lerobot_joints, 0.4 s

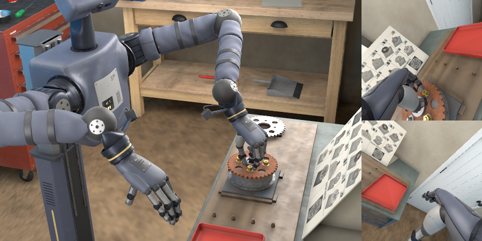R joints 5 107 4 118 -90 58 -146, 469 -395 1106, 0 0 -100, 100 0 0, 96, tips 15 -12 123, 21 106 124, 4 106 125, -13 107 122, -28 104 102. L joints 107 28 -115 108 62 -54 74, 550 40 973, 0 1 -100, -94 33 0, 9, tips 15 -29 124, 15 -65 126, 7 -43 72, -10 -41 65, -21 -39 59. Torso joints 693. Base. Camera 939 -1207 1826, -38 79 -48, 91 42 -4
{"right_j1.pos": 4.9, "right_j2.pos": 107.4, "right_j3.pos": 4.3, "right_j4.pos": 118.0, "right_j5.pos": -89.7, "right_j6.pos": 57.7, "right_j7.pos": -146.5, "right_grip.pos": 100, "right_thumb_x.pos": 14.9, "right_thumb_y.pos": -12.0, "right_thumb_z.pos": 123.1, "right_index_x.pos": 21.1, "right_index_y.pos": 105.6, "right_index_z.pos": 124.2, "right_middle_x.pos": 3.9, "right_middle_y.pos": 106.3, "right_middle_z.pos": 125.3, "right_ring_x.pos": -12.5, "right_ring_y.pos": 106.7, "right_ring_z.pos": 121.6, "right_little_x.pos": -28.2, "right_little_y.pos": 104.4, "right_little_z.pos": 102.2, "left_j1.pos": 107.1, "left_j2.pos": 27.7, "left_j3.pos": -115.2, "left_j4.pos": 107.5, "left_j5.pos": 61.7, "left_j6.pos": -53.7, "left_j7.pos": 74.2, "left_grip.pos": 10, "left_thumb_x.pos": 14.7, "left_thumb_y.pos": -29.3, "left_thumb_z.pos": 124.3, "left_index_x.pos": 15.0, "left_index_y.pos": -64.5, "left_index_z.pos": 126.0, "left_middle_x.pos": 6.5, "left_middle_y.pos": -42.5, "left_middle_z.pos": 72.5, "left_ring_x.pos": -9.9, "left_ring_y.pos": -40.6, "left_ring_z.pos": 64.7, "left_little_x.pos": -21.4, "left_little_y.pos": -39.1, "left_little_z.pos": 59.2, "t1.pos": 692.9, "forward.pos": 0.0, "left.pos": 0.0, "turn_left.pos": 0.0}

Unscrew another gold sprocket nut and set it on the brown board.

{"right_j1.pos": 5.0, "right_j2.pos": 107.3, "right_j3.pos": 4.2, "right_j4.pos": 117.9, "right_j5.pos": -89.7, "right_j6.pos": 57.8, "right_j7.pos": -146.6, "right_grip.pos": 100, "right_thumb_x.pos": 14.9, "right_thumb_y.pos": -12.0, "right_thumb_z.pos": 123.1, "right_index_x.pos": 21.1, "right_index_y.pos": 105.6, "right_index_z.pos": 124.3, "right_middle_x.pos": 3.9, "right_middle_y.pos": 106.3, "right_middle_z.pos": 125.3, "right_ring_x.pos": -12.6, "right_ring_y.pos": 106.7, "right_ring_z.pos": 121.6, "right_little_x.pos": -28.2, "right_little_y.pos": 104.3, "right_little_z.pos": 102.2, "left_j1.pos": 106.5, "left_j2.pos": 30.8, "left_j3.pos": -115.4, "left_j4.pos": 105.3, "left_j5.pos": 69.1, "left_j6.pos": -43.2, "left_j7.pos": 52.6, "left_grip.pos": 10, "left_thumb_x.pos": 14.7, "left_thumb_y.pos": -29.1, "left_thumb_z.pos": 124.3, "left_index_x.pos": 14.9, "left_index_y.pos": -63.5, "left_index_z.pos": 125.9, "left_middle_x.pos": 6.5, "left_middle_y.pos": -43.5, "left_middle_z.pos": 74.0, "left_ring_x.pos": -10.0, "left_ring_y.pos": -40.6, "left_ring_z.pos": 65.4, "left_little_x.pos": -21.2, "left_little_y.pos": -39.1, "left_little_z.pos": 58.9, "t1.pos": 692.9, "forward.pos": 0.0, "left.pos": 0.0, "turn_left.pos": 0.0}
